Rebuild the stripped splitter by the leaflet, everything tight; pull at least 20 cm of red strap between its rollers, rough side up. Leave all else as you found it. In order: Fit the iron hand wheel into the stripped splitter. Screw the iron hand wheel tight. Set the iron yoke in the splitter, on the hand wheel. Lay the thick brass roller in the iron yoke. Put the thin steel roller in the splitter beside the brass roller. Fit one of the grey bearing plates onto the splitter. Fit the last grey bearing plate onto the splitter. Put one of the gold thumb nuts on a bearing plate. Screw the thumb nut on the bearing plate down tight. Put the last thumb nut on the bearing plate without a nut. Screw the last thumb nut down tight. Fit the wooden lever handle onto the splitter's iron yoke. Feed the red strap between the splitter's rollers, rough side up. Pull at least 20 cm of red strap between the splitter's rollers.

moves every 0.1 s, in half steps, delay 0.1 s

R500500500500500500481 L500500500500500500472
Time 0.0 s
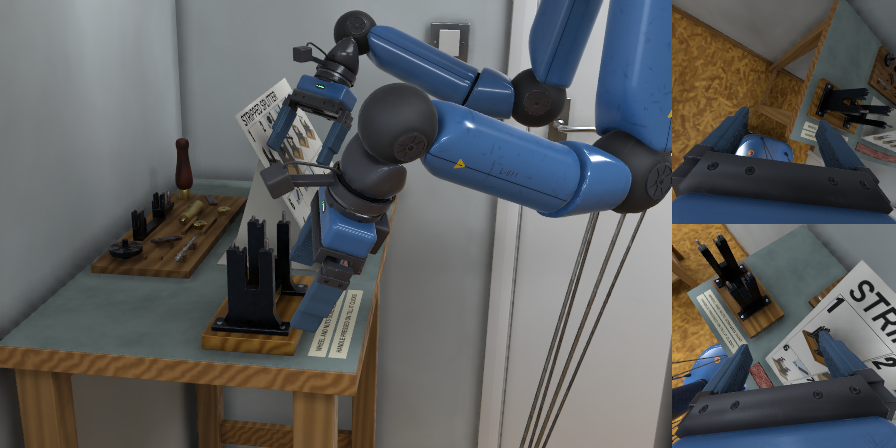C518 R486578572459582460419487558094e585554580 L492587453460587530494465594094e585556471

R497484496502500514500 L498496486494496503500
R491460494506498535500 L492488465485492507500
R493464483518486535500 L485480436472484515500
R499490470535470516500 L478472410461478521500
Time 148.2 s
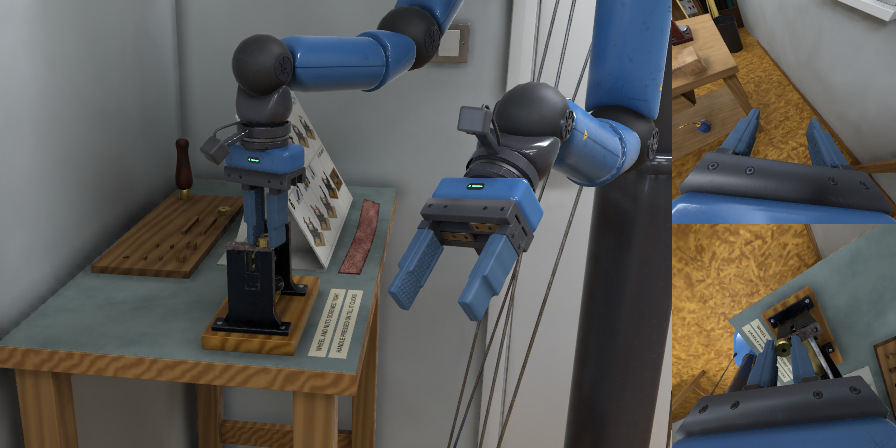C518 R479590501500600500411500546025e529529563 L522571410452557434429518568066e596556512

hold
R500498500500492500500
R500498500500454500500
R501500502500414500500
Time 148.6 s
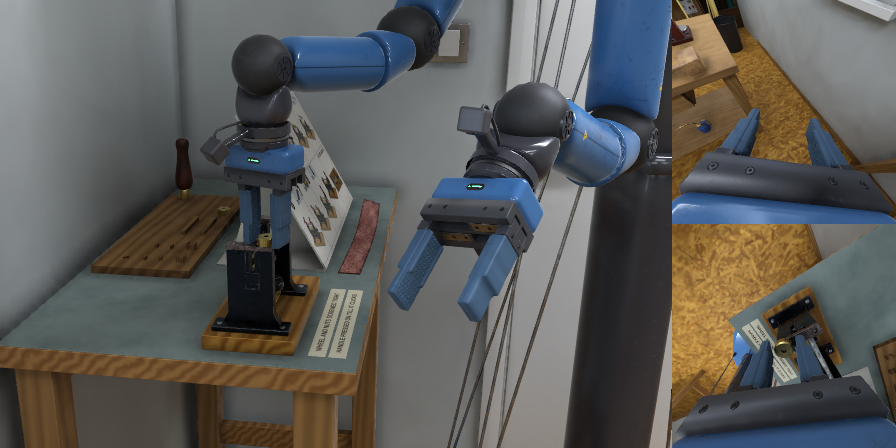C518 R479590501500600500410500544033e529529563 L522571410452557434429518568066e596556512

R501500502500396500500
R500500500500392500500
R500500500500390500500
R500498500500390500500
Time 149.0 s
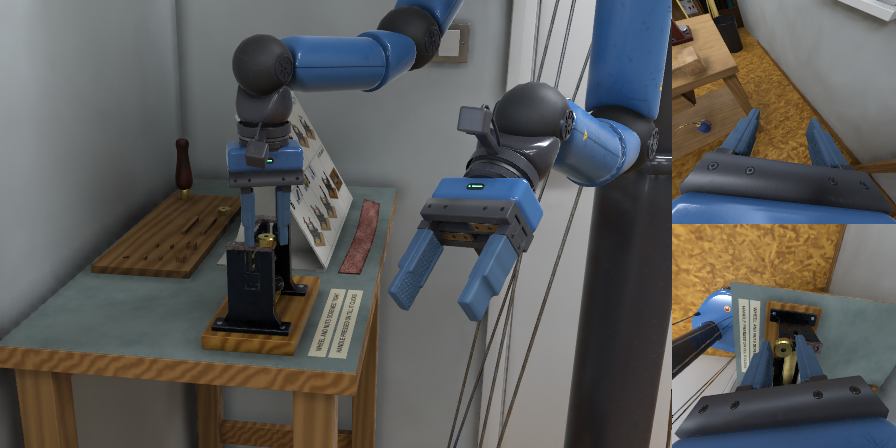C518 R479590501500600501404500473033e529529563 L522571410452557434429518568066e596556512

R500498500500392500500
R500500500500392500500
R502500499500390500500
R502500499500390500500
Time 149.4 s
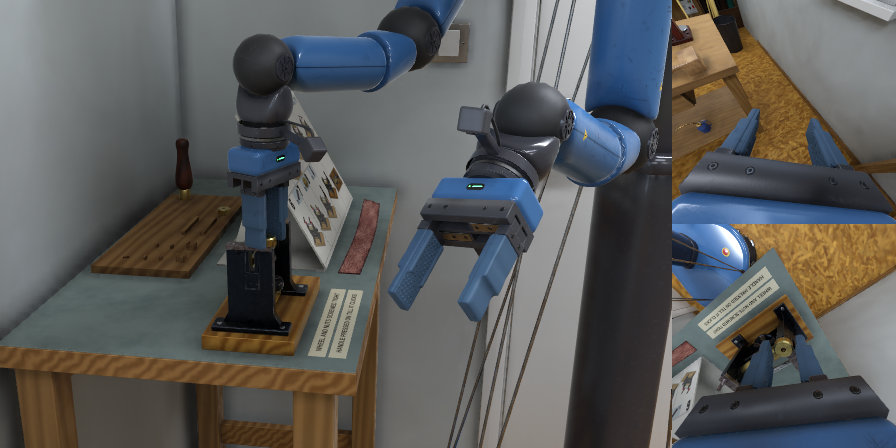C518 R479590501499600500456500410033e529529563 L522571410452557434429518568066e596556512

R500500500500392500500
R500498500500392500500
R501498502500392500500
R501500502500392500500
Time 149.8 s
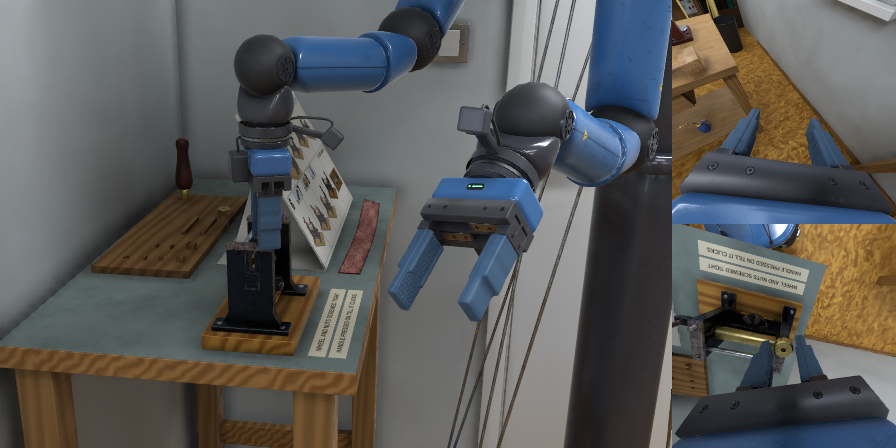C518 R479590501499600500537500407033e529530564 L522571410452557434429518568066e596556512

R500500500500390500500
R500498500500390500500
R500498500500392500500
R500500500500392500500
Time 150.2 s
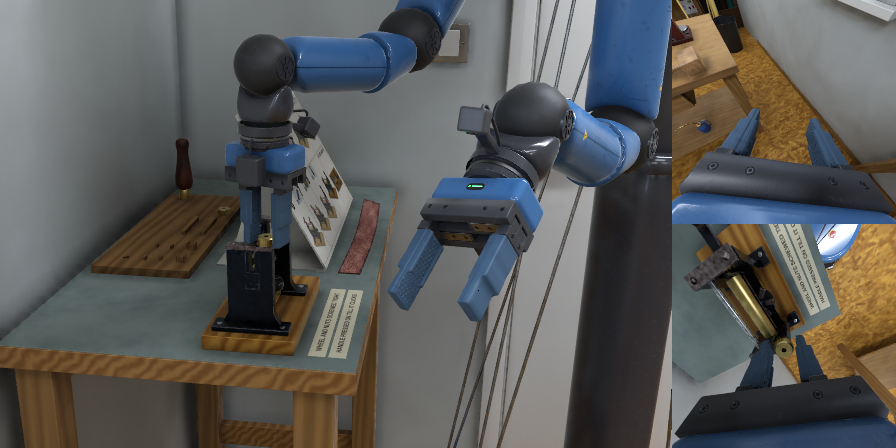C518 R479590501500600499594500465033e529530564 L522571410452557434429518568066e596556512

R500500500500392500500
R500500500500392500500
R500500500501390502500
R500498500501392502500
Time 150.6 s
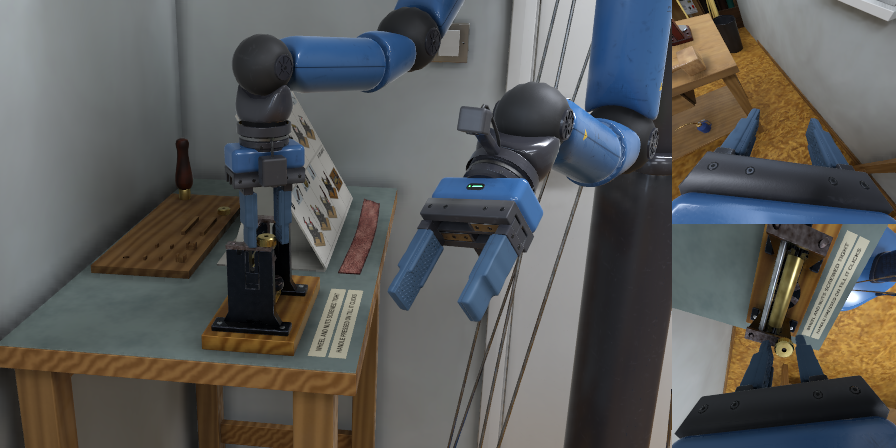C518 R479590501500600499589500546033e529529564 L522571410452557434429518568066e596556512

R501498502500392500500
R500500500500392500500
R500500500500390500500
R500500500500390500500
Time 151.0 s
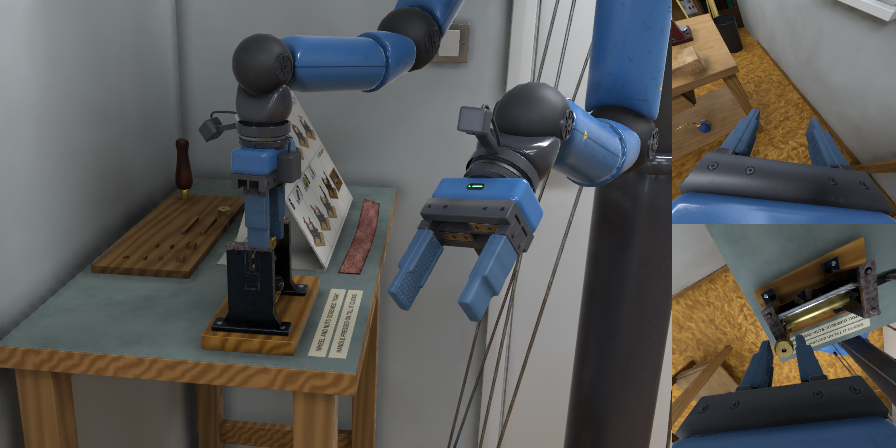C518 R479590501500600500526500596033e529529564 L522571410452557434429518568066e596556512

R501500502500392500500
R501500502500400500500
R502500499500438500500
R502498499500478500500
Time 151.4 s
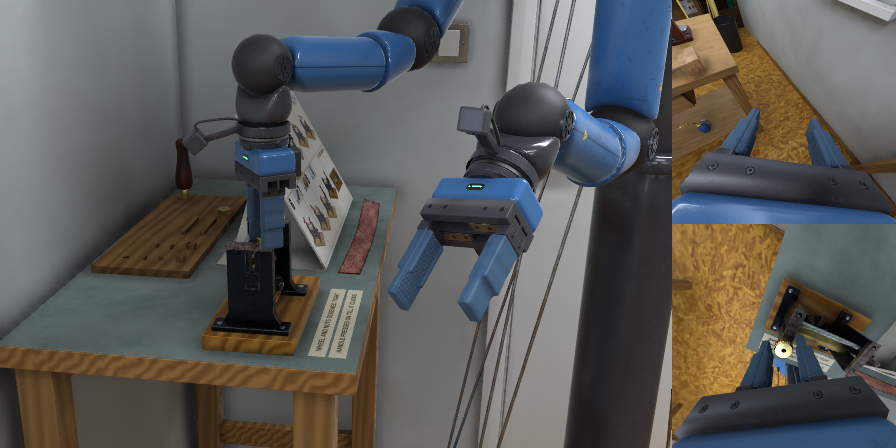C518 R479590501500600500448500585033e529529563 L522571410452557434429518568066e596556512

R500498500
hold
R500500500500502500467
hold
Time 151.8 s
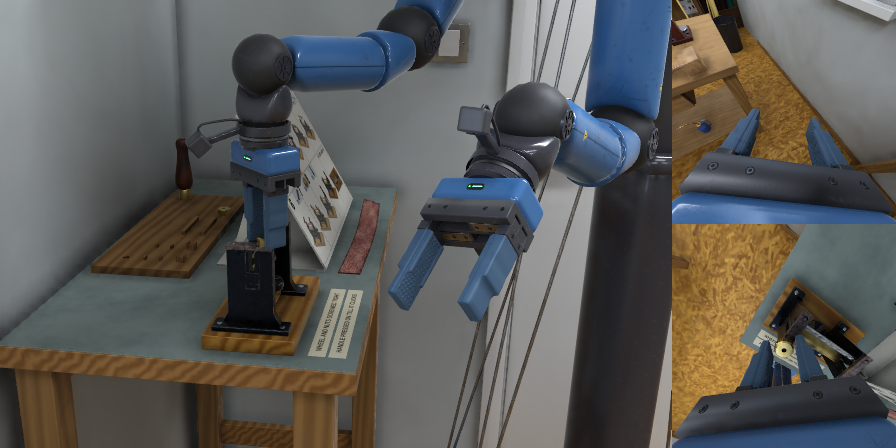C518 R479590501500600500440500580033e529529563 L522571410452557434429518568066e596556512

hold
hold
hold
hold
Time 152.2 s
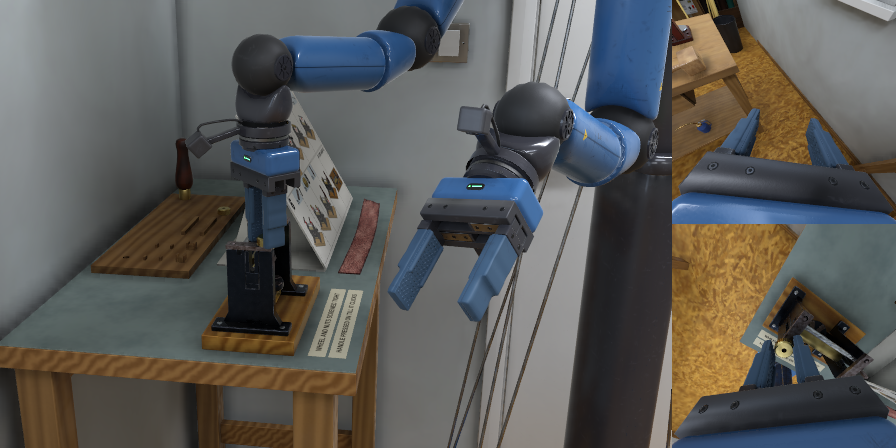C518 R479590501500600500440500580024e529529563 L522571410452557434429518568066e596556512

R500500500500508500500
R500500500500546500500
R500500500500586500500
R500500500500604500500
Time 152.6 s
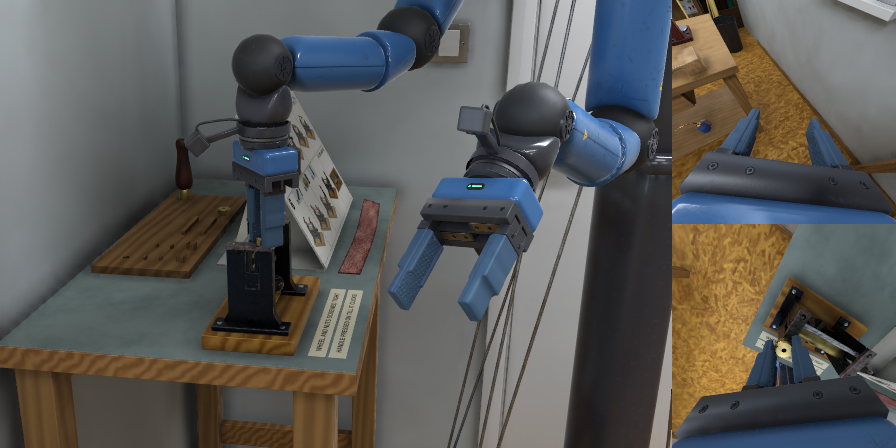C518 R479590501500600500453500588024e529529563 L522571410452557434429518568066e596556512

R500500500500608500500
R500500500500610500500
R500500500500610500500
R500500500500610500500
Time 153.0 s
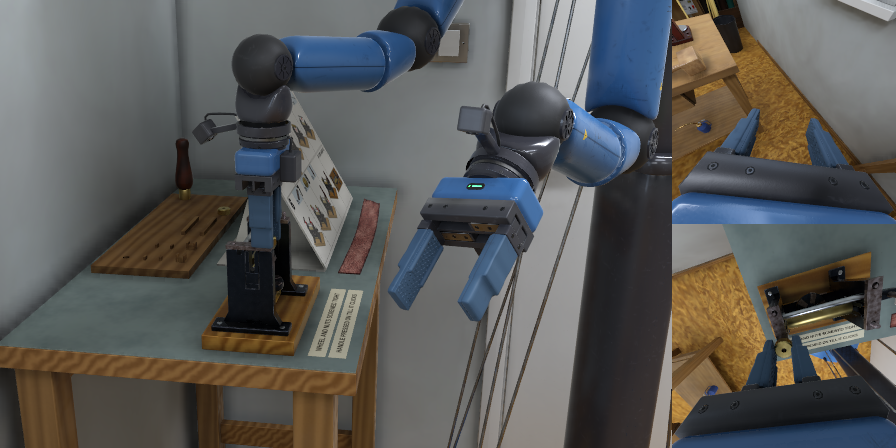C518 R479590501500600500532500595024e529529563 L522571410452557434429518568066e596556512

R500500500500610500500
R500500500500608500500
R500500500500608500500
R500500500500608500500
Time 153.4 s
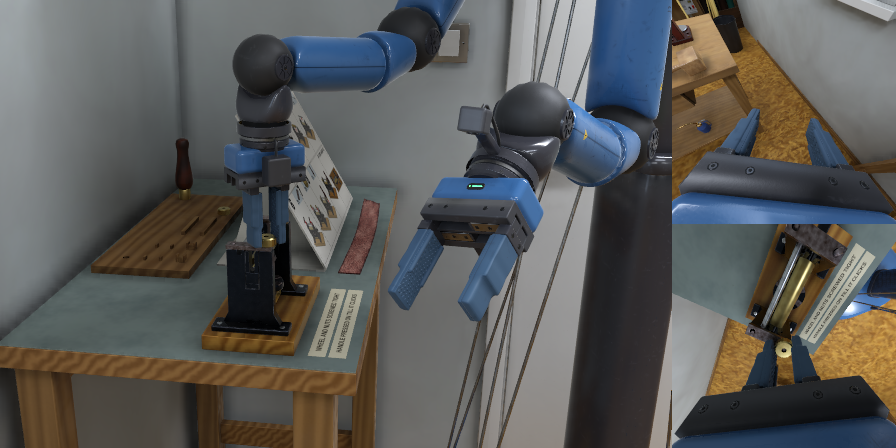C518 R479590501500600500592500540024e529530564 L522571410452557434429518568066e596556512

R500500500500610500500
R499500498500610500500
R499500498500608500500
R500500500500608500500
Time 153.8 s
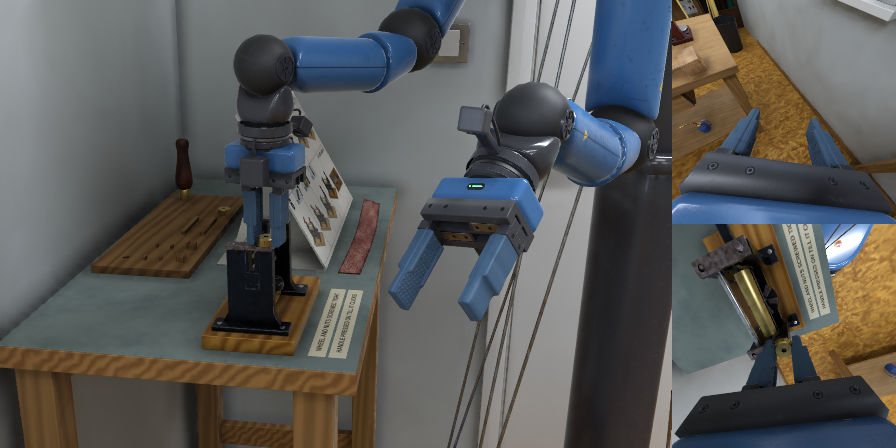C518 R479590501500600500591500459024e529530564 L522571410452557434429518568066e596556512

R500500500500608500500
R500500500500610500500
R498500501500610500500
R498500501500610500500
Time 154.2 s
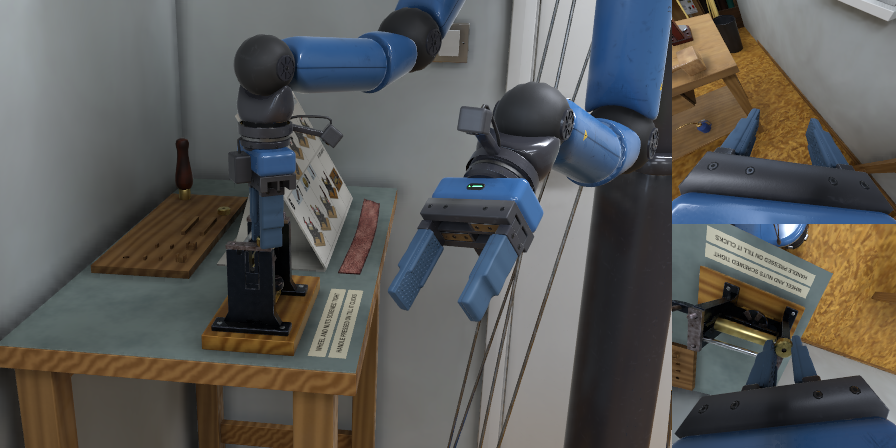C518 R479590501500600500531500405024e529530564 L522571410452557434429518568066e596556512

R498500501500610500500
R498500501500608500500
R500500500500608500500
R500500500500610500500
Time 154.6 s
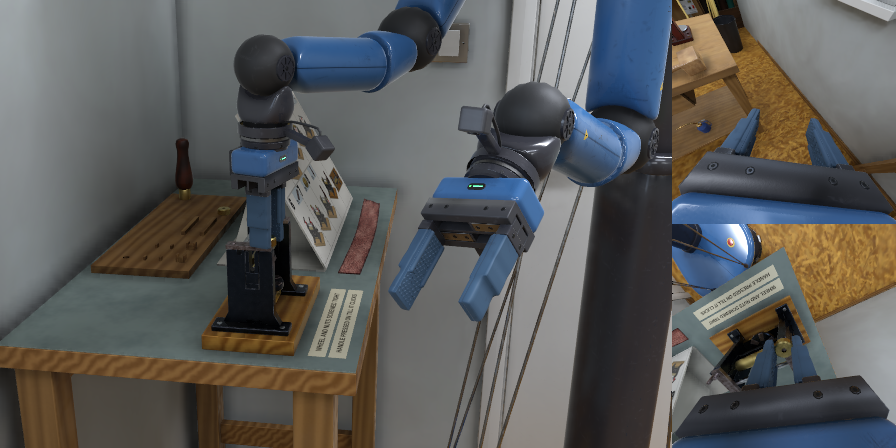C518 R479590501500600500450500413024e529529563 L522571410452557434429518568066e596556512

R500500500500610500500
R500500500500608500500
R500500500500608500500
R500500500500610500500
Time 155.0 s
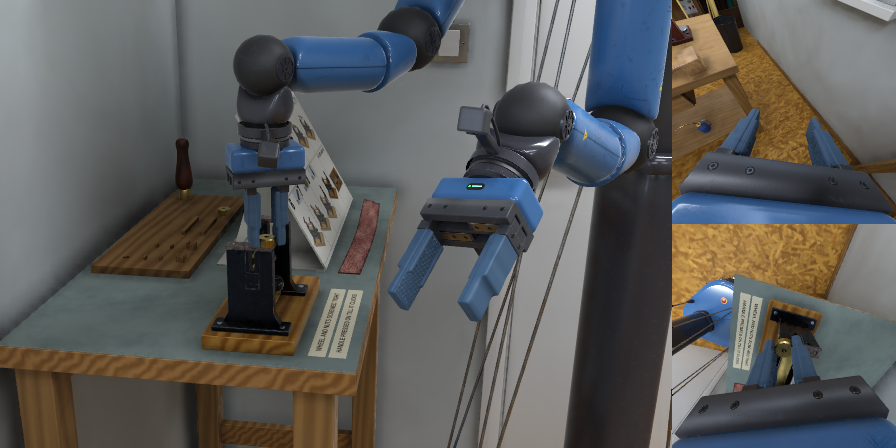C518 R479590501500600500402500478024e529529563 L522571410452557434429518568066e596556512

R500500500500602500500
R500500500500562500500
R500500500500522500500
hold
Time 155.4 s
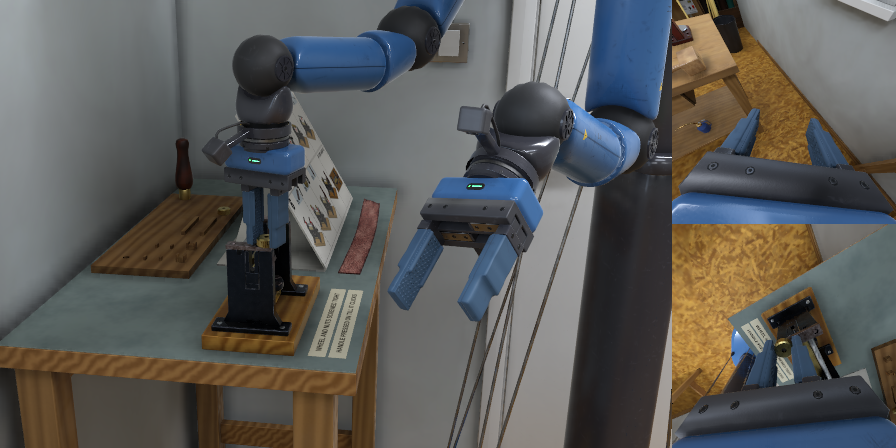C518 R479590501500600500411500545024e529529563 L522571410452557434429518568066e596556512

hold
R500500500500498500510
R500500500500498500509
hold
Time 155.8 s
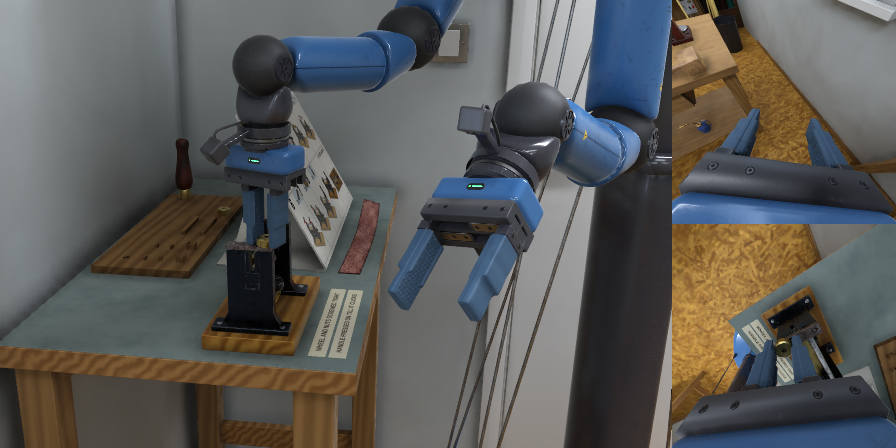C518 R479591501500600500411500546025e529529563 L522571410452557434429518568066e596556512

hold
R501498502500494500500
R501498502500456500500
R500500500500414500500
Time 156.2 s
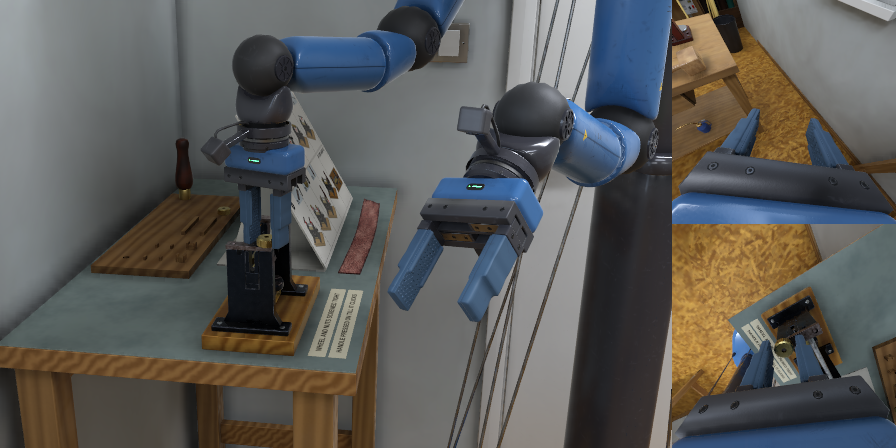C518 R479590501500600500408500540033e529529563 L522571410452557434429518568066e596556512

R500500500500398500500
R500500500500394500500
R500500500500394500500
R500500500500394500500
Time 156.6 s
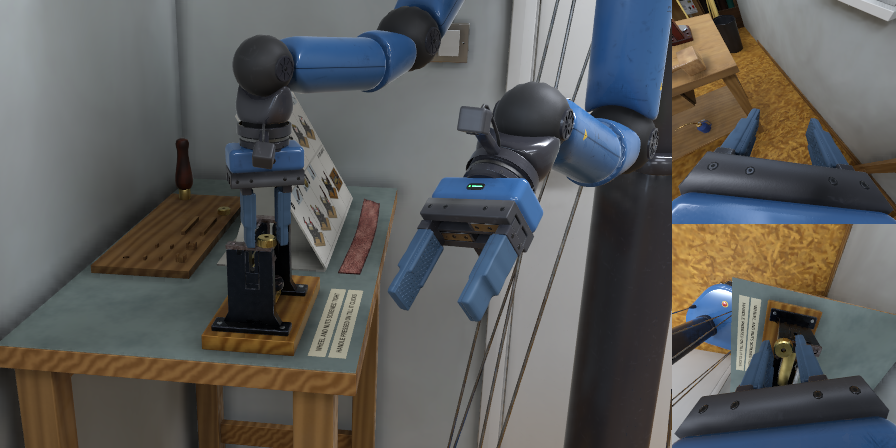C518 R479591501500600500406500465033e529529563 L522571410452557434429518568066e596556512

R501500502500394500500
R501498502500394500500
R500498500500394500500
R500500500500396500500
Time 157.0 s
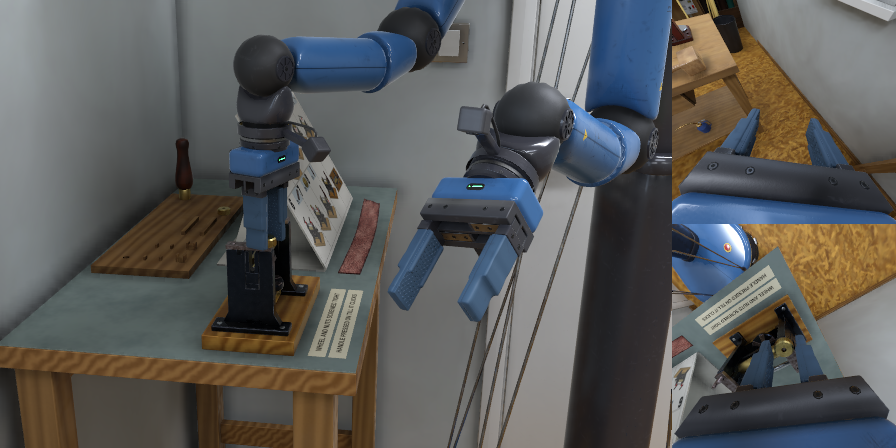C518 R479590501499600500461500408033e529530564 L522571410452557434429518568066e596556512

R500500500500394500500
R500498500500394500500
R500498500500394500500
R502500499500394500500
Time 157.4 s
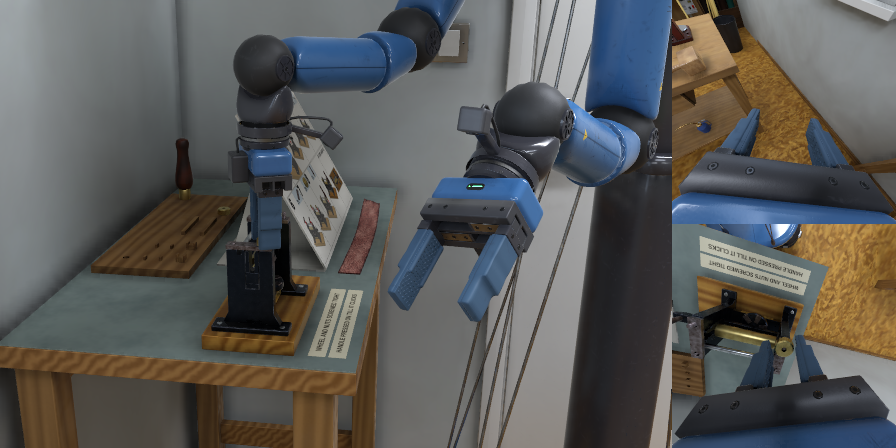C518 R479590501500600500540500408033e529530564 L522571410452557434429518568066e596556512

R502500499500394500500
R500500500500394500500
R500498500500394500500
R500498500500402500500
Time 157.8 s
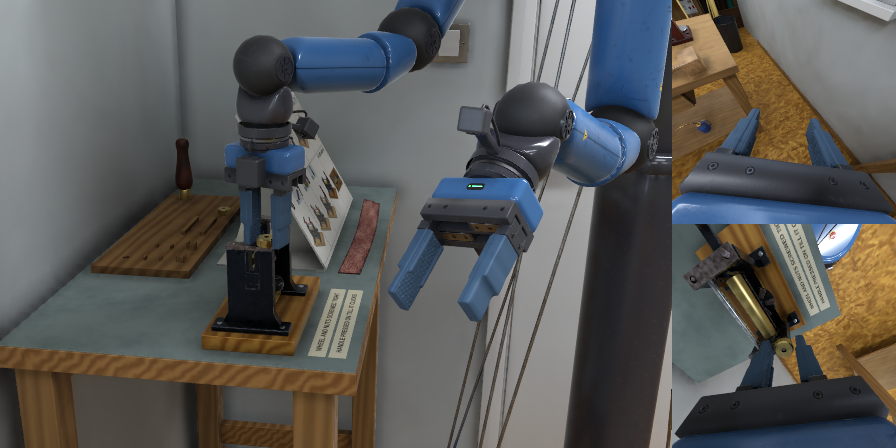C518 R479591501500600499594500466033e529530564 L522571410452557434429518568066e596556512

R500500500500440500500
hold
hold
R501498502501500502500
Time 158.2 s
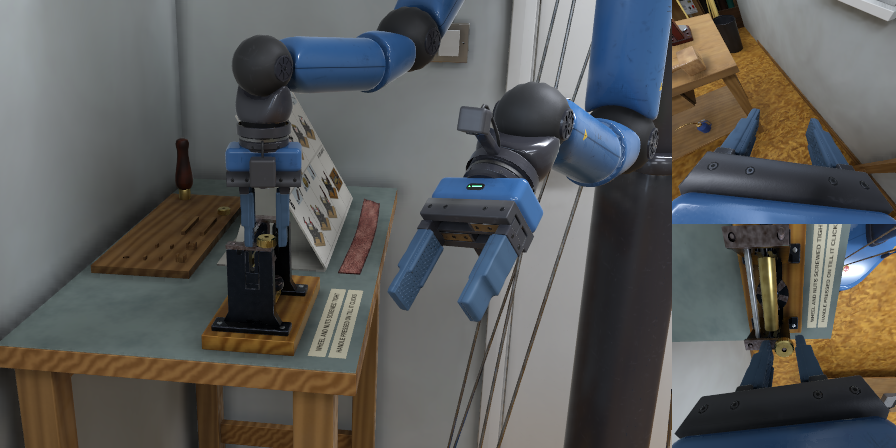C518 R479591501500600499600500503033e529529564 L522571410452557434429518568066e596556512

hold
R500500500500500500500
hold
hold
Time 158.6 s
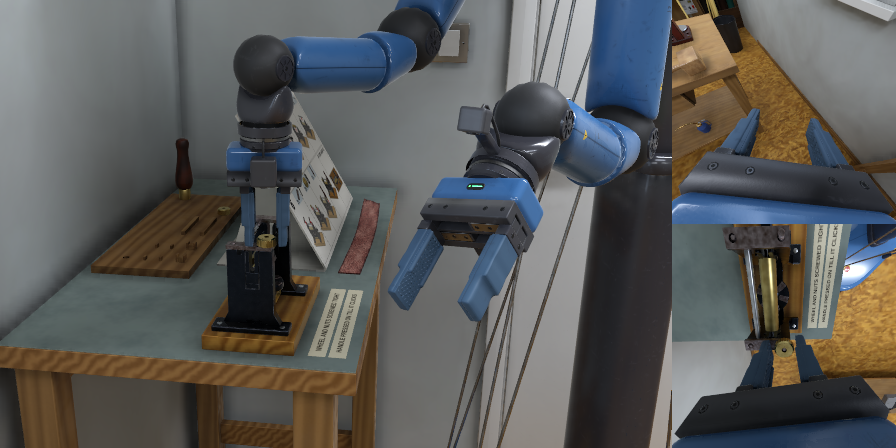C518 R479591501500600500600500503033e529530564 L522571410452557434429518568066e596556512

R500500500500500500467
hold
hold
hold
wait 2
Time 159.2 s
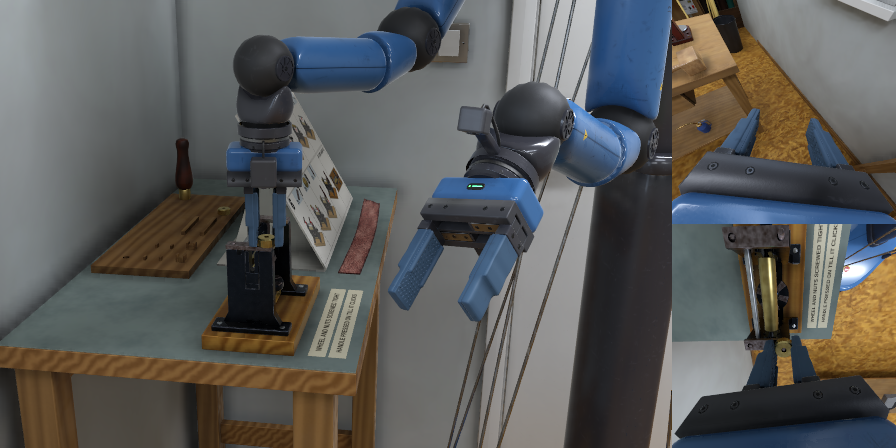C518 R479591501500600500600500503023e529529564 L522571410452557434429518568066e596556512

R500498500500508500500
R500498500500546500500
R500498500500584500500
R500498500500602500500
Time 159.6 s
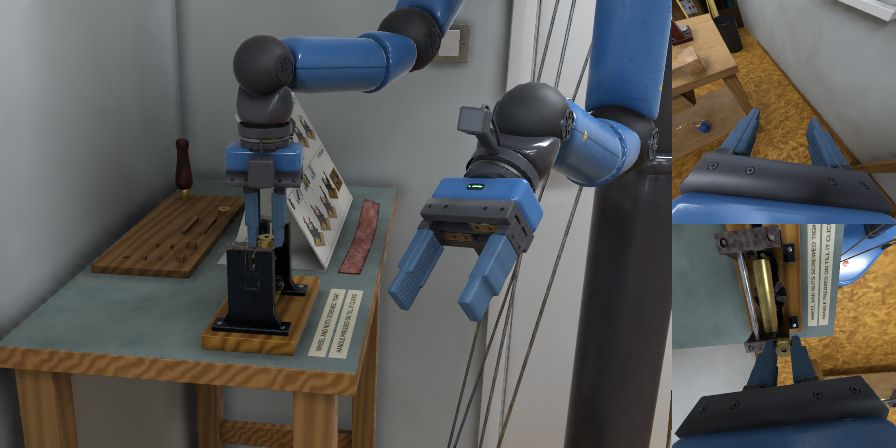C518 R479591501500600500599500487022e529530564 L522571410452557434429518568066e596556512

R500498500500606500500
R500498500500606500500
R500498500500606500500
R500498500500606500500
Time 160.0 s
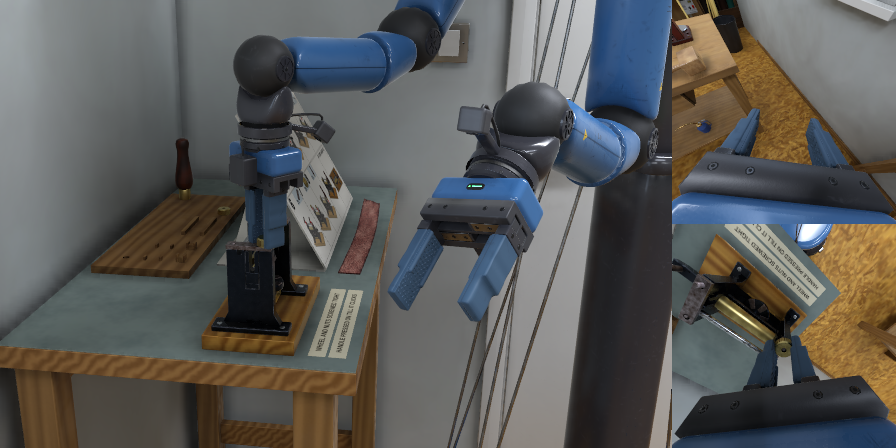C518 R479591501500600500561500420022e529529564 L522571410452557434429518568066e596556512

R500498500500604500500
R500498500500604500500
R500498500500606500500
R500498500500608500500
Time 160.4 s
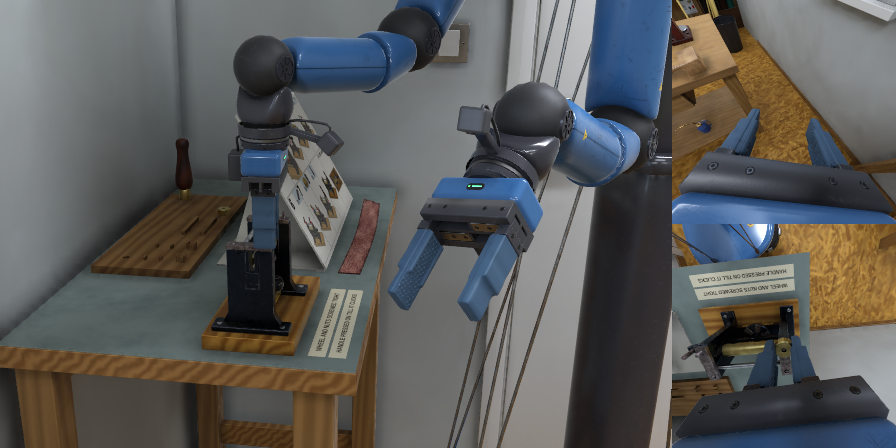C518 R479591501500600500485500401022e529529563 L522571410452557434429518568066e596556512

R500500500500610500500
R500500500500608500500
R502500499500608500500
R500500500500608500500
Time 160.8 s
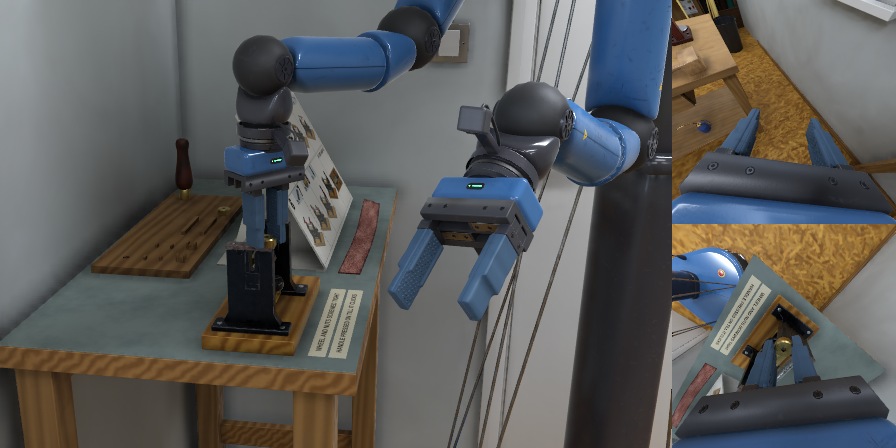C518 R479591502500600501418500442024e529529563 L522571410452557434429518568066e596556512

R500500500500600500500
R500500500500564500500
hold
hold
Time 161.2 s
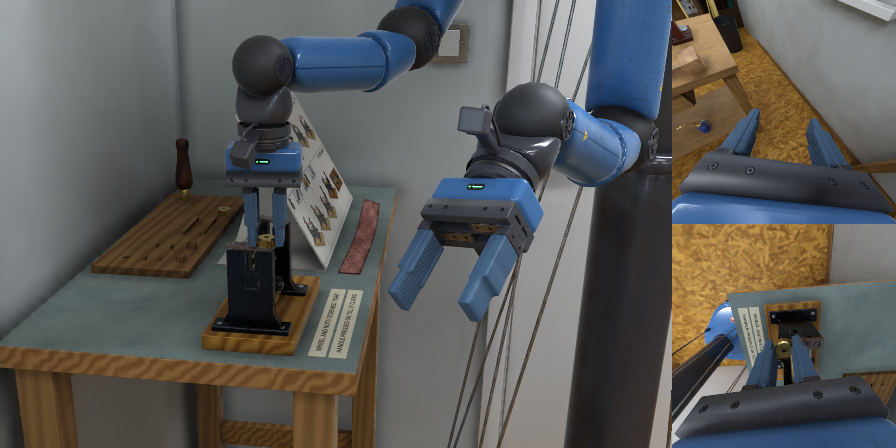C518 R479591501500600500400500506024e529529563 L522571410452557434429518568066e596556512

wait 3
R501500502
hold
hold
R501500502500544500500
R501500502500580500500
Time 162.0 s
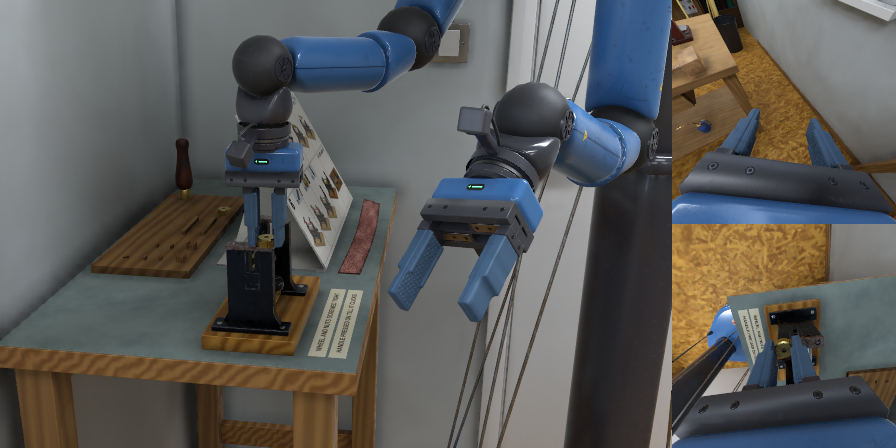C518 R479591501500600500401500512023e529529563 L522571410452557434429518568066e596556512

R501500502500558500500
hold
hold
hold
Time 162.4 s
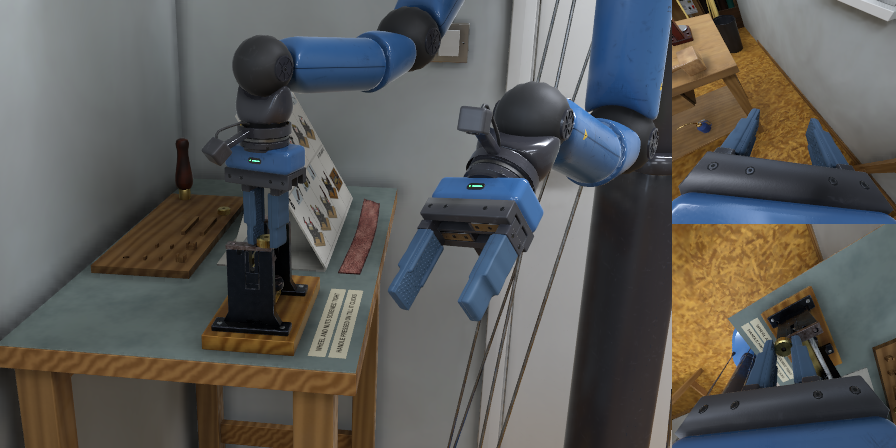C518 R479591502501600500410500544023e529529564 L522571410452557434429518568066e596556512

R498500501500502500510
hold
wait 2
R500500500500502500500
hold
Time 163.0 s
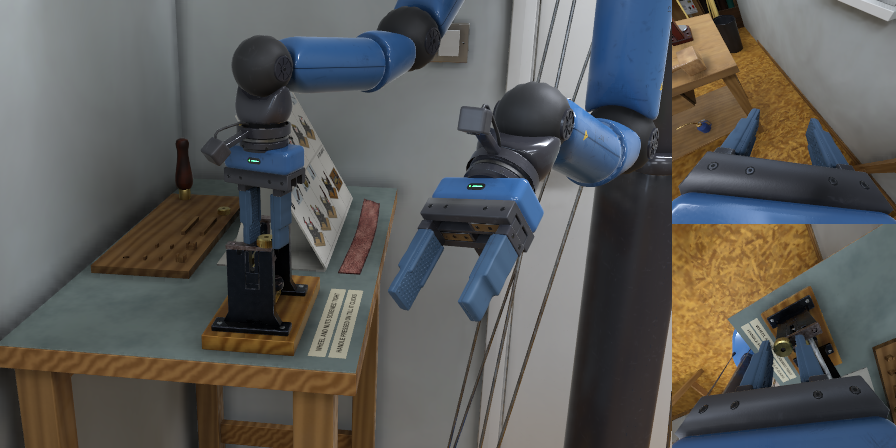C518 R479591502501600500410500544033e529529564 L522571410452557434429518568066e596556512

R502500499
hold
hold
hold
R499458502
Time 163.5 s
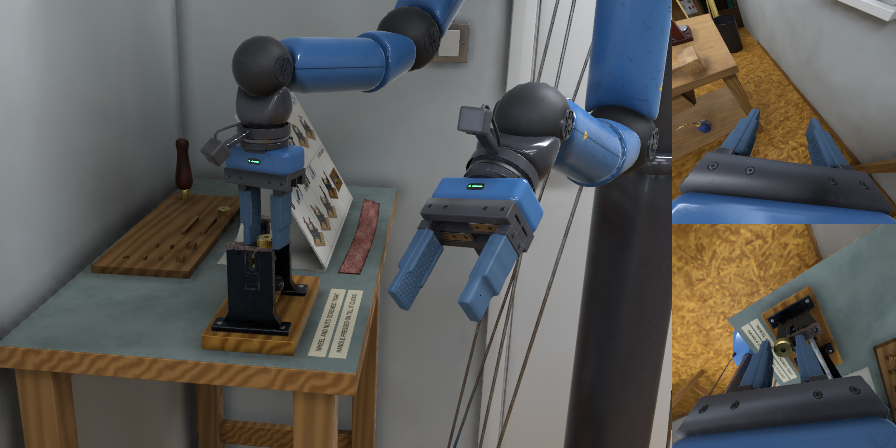C518 R479591502500600500411500545033e529529563 L522571410452557434429518568066e596556512

R492422510500496500514
R475440531500484500500
R459478556500470500500
R445502572500462500500
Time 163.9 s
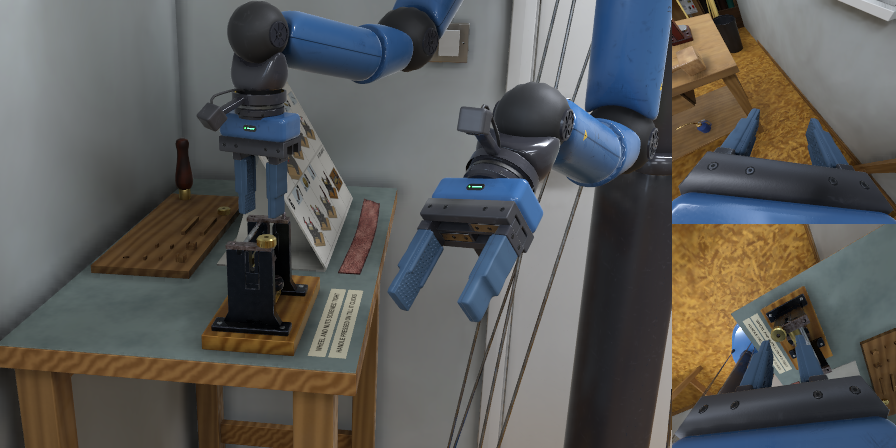C518 R476580505500600500408500540036e528530565 L522571410452557434429518568066e596556512

R436512581500460500500
R435518583500458500500
R436518581500458500500
R438518580501458502500
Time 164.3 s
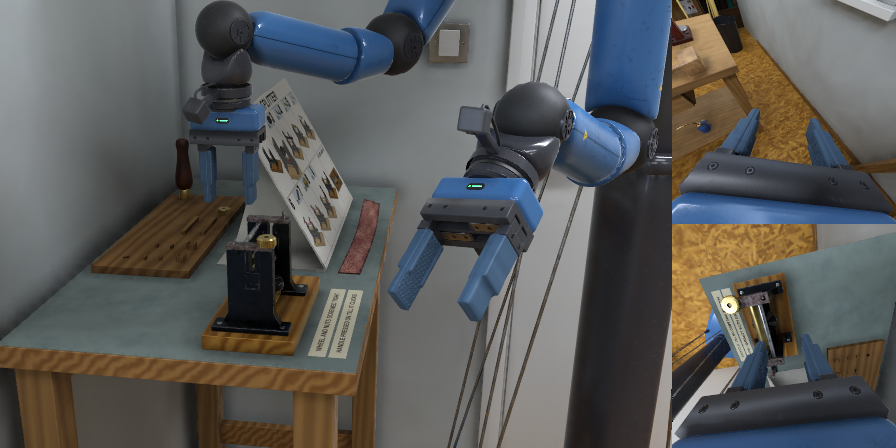C518 R463582522500600500401500511047e523532574 L522571410452557434429518568066e596556512

R439518582501456502500
R439518582502456499500
R436516581500458500500
R436516581500458500500
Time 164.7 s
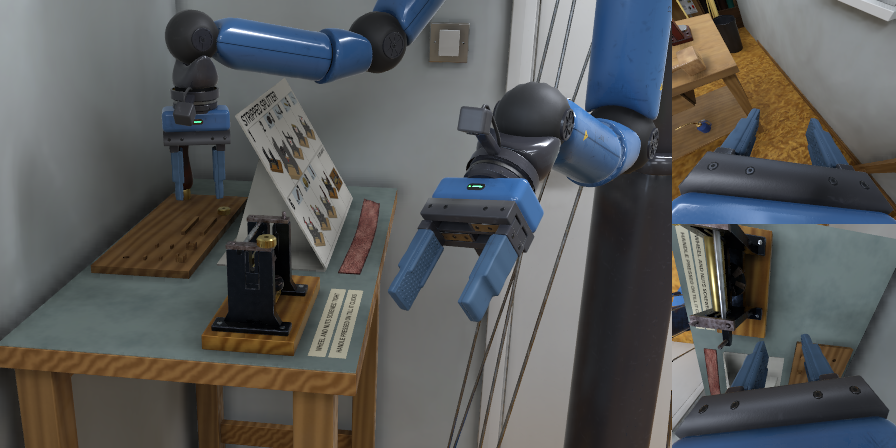C518 R449586540500600500403500478047e517532581 L522571410452557434429518568066e596556512

R439516584500458500500
R450516585500458500500
R461516587500460500500
R474518590499462498500
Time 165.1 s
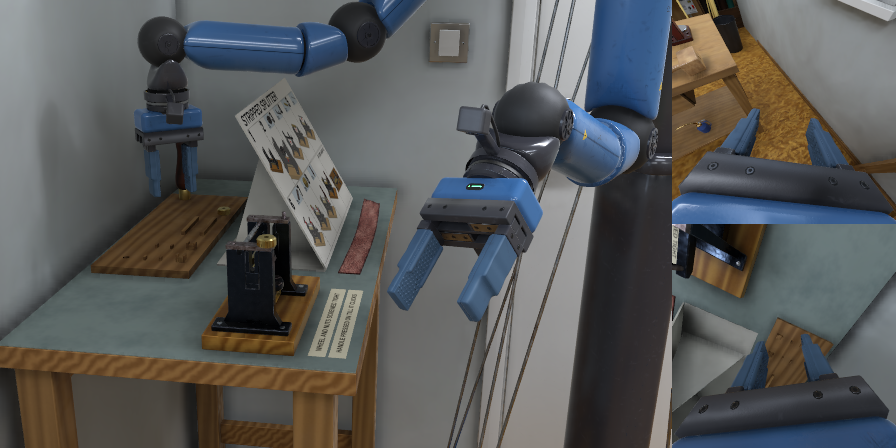C518 R436590558501600500415501448047e510529589 L522571410452557434429518568066e596556512

R487518592499464496500
R501518597498466494500
R510518601498466492500
R516516601498466492500
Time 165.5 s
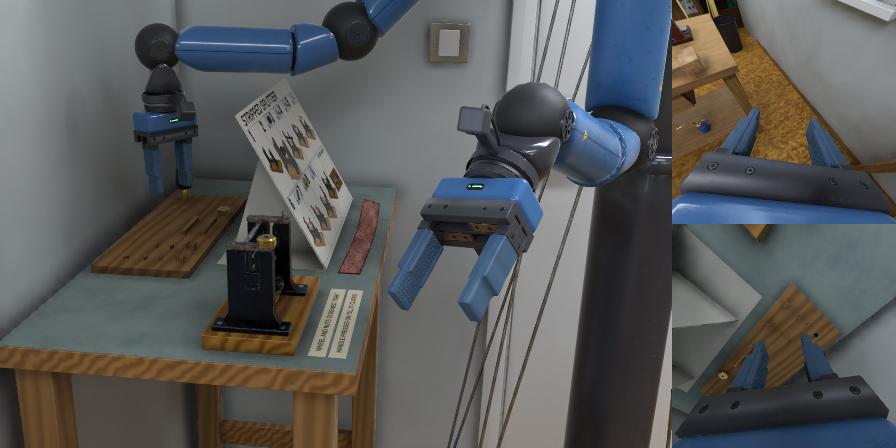C518 R433594579504600499432502426047e508530598 L522571410452557434429518568066e596556512

R520516600498468492500
R520516600497468490500
R520518600496468491500
R521518602496468491500
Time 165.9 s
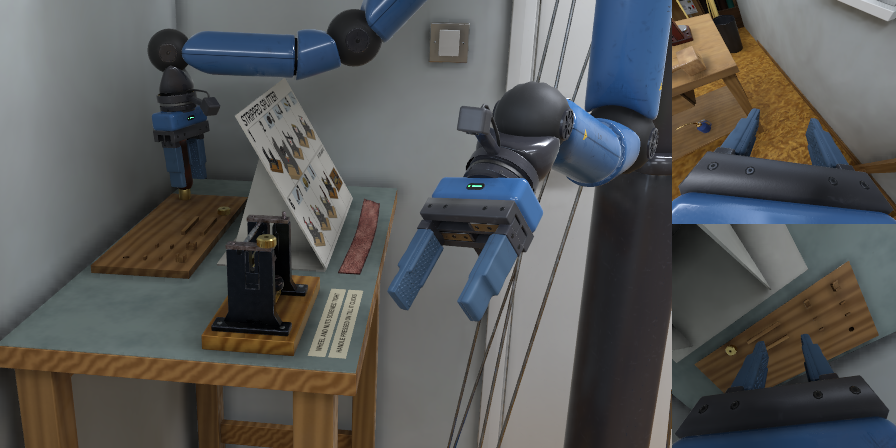C518 R436598602511599499453504412047e510533609 L522571410452557434429518568066e596556512

R520518600496470493500
R518516599494470493500
R518520592494470493500
R514526571497478495500
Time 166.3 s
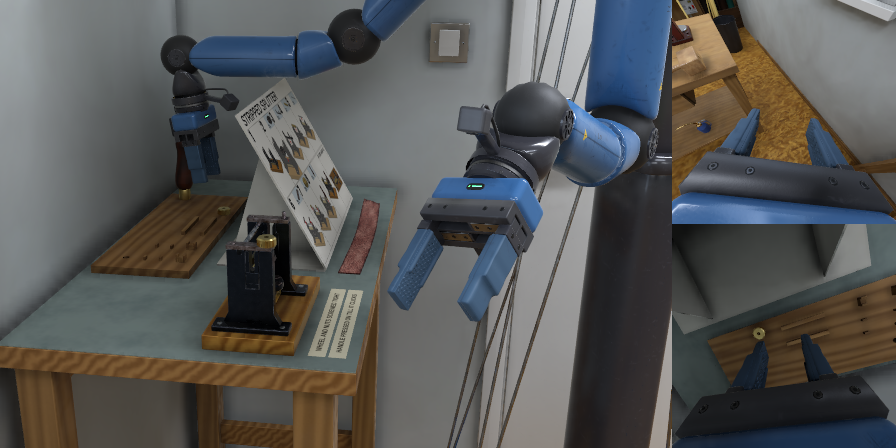C518 R441602624517598497475502403047e510533619 L522571410452557434429518568066e596556512

R512534544497486495500
R504528522
R500520506
R499510498
